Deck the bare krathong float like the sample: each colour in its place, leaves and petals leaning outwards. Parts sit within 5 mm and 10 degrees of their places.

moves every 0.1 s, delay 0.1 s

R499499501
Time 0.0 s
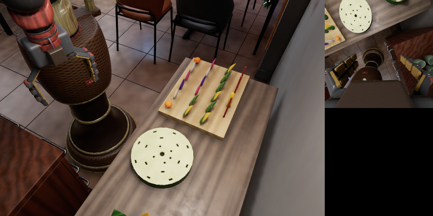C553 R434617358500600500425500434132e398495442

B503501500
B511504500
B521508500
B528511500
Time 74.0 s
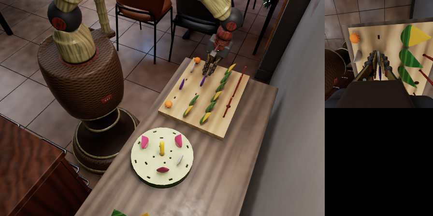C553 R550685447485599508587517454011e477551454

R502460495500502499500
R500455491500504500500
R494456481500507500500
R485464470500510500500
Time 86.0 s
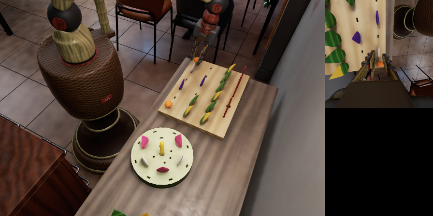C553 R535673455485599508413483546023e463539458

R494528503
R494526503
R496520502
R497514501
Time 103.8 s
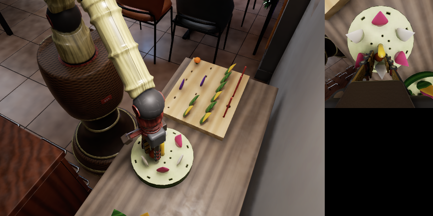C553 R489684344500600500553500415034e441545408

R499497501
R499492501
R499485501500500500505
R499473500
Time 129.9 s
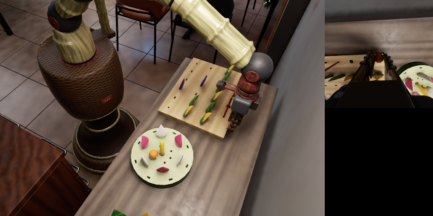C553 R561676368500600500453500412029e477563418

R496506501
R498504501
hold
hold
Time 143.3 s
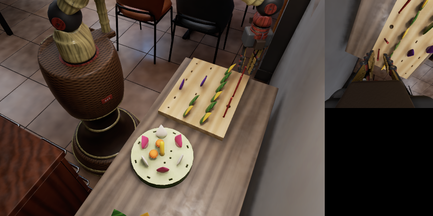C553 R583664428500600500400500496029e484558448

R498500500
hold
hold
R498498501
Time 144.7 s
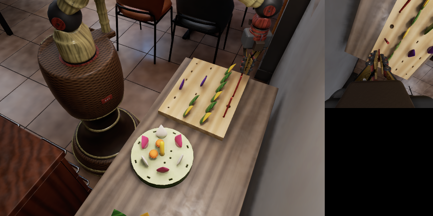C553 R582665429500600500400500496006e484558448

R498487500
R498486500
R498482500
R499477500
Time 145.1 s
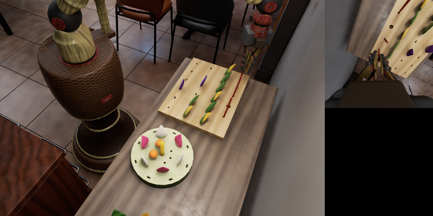C553 R582661428500600500400500496007e483556449

R499465500
R498455500
R497444499
R494441497
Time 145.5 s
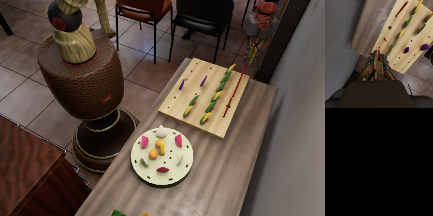C553 R582649428500600500400500496007e481553449

R488445490
R479455481500500501500
R470467469
R462475461
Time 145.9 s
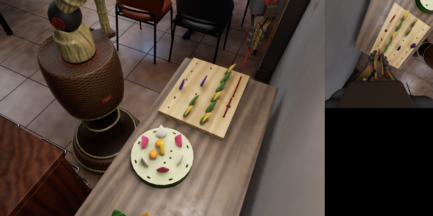C553 R579628425500600500400500496007e475546448

R456485455
R454492453
R453497452
R453498452
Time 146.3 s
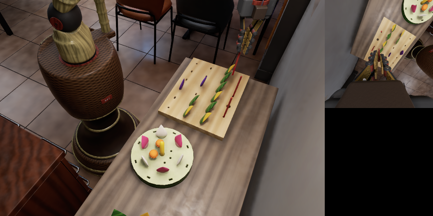C553 R563622407500600500400500497007e463537443

R453498452
R453498452
R453499452
R452501452
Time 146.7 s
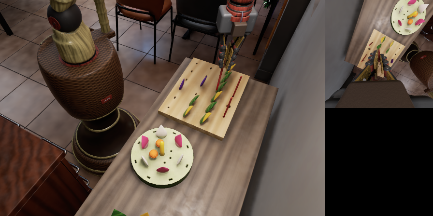C553 R545622388500600500400500496007e452532437

R453503452
R454506452499500500500
R455512454
R457518456
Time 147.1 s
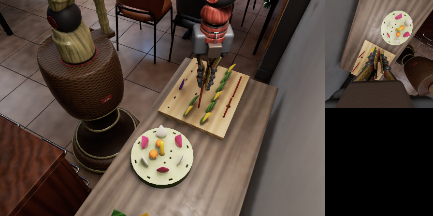C553 R526623369501600500400501496007e444530431

R462525461
R467531467
R474537474
R480541480
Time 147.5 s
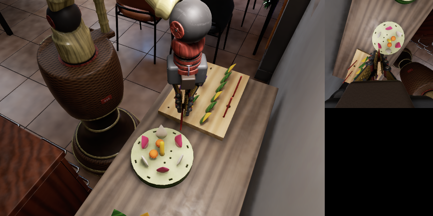C553 R511633353501600501400501496007e440532424

R487541487
R492536493
R496526497
R498517500499500500500
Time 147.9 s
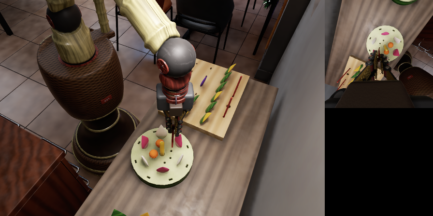C553 R505650346500600500400500496007e441536418

R499510501
R499505501
hold
hold
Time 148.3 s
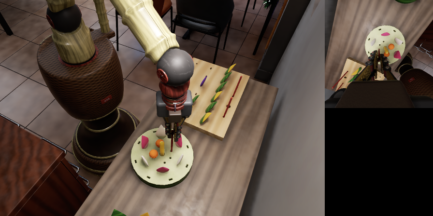C553 R505655346500600500400500496007e442538417

hold
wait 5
R498499501
R498500503
R498502504
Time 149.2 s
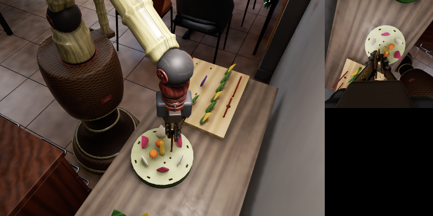C553 R505656346500600500400500496007e442538417

R498502505
R498503503
R498503502
R498505500500500499500
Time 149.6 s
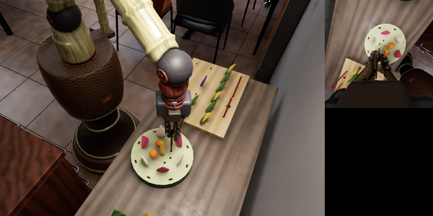C553 R505657348500600499400500496007e442538418

R498505500
R498505500
R499504501
R499504501
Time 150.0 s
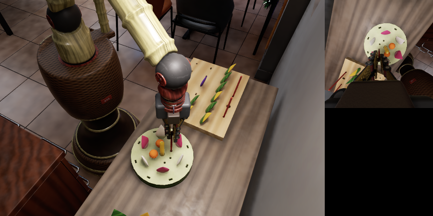C553 R505660348501600500400501496007e442539417

R499504500
R498505500
R498505500
hold
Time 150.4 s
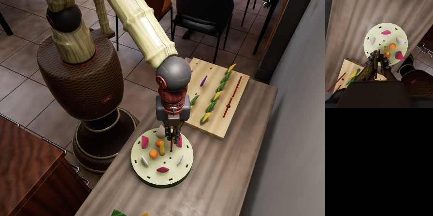C553 R505662348501600500400501496007e443539417

hold
hold
R499498500
hold
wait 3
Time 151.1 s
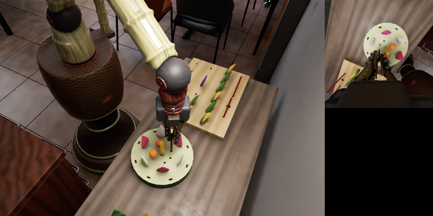C553 R505663348501600500400501496007e443540416

R498498500500500500510
hold
hold
hold
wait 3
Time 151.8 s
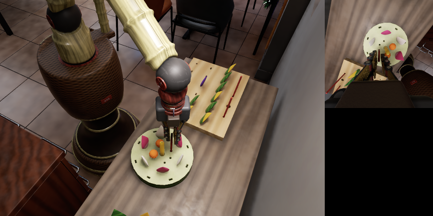C553 R505663348501600500400501496016e443540416

hold
R499496501
R499491501
R499484501
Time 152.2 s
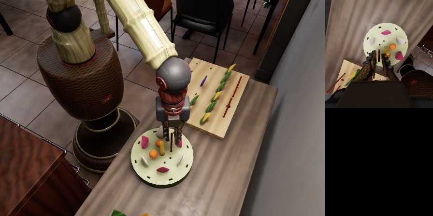C553 R505663348501600500400500496017e443540416

R500477502
R505476507500500500512
R515481516
R527489527
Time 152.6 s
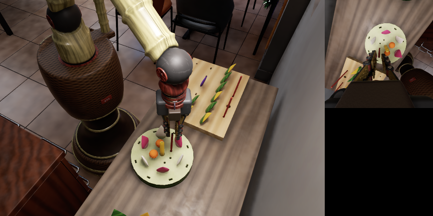C553 R506655349501600499400501496017e442537419

R538494536
R544497543
R547498546
R547498547
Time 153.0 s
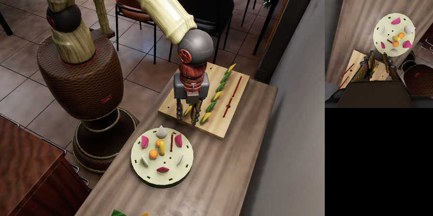C553 R520653362500600499400500496029e447537425

R547498546
R547498546
R547498546
R547498546
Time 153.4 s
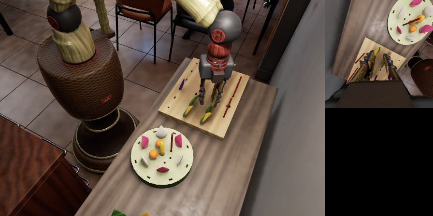C553 R539652381500600499400500496029e456539431

R547498546
R546498546
R545498545
R541498540501500499500
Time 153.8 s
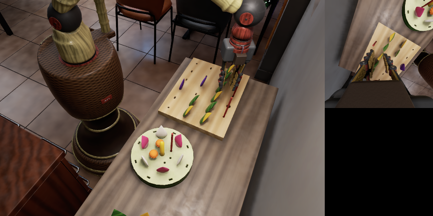C553 R559653399500600499400500496029e467544438

R534501533
R523505523
R513507514
R504508506
